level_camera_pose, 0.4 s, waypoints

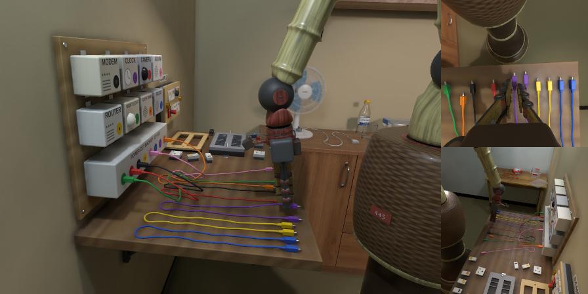R 187 362 687, 20 98 1, -11 3 -99, 11. Base. Camera 405, 1 31 95, 100 -4 0
R547590422520598501489503401011 B500500500

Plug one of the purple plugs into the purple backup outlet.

R534557430519598493453503412000
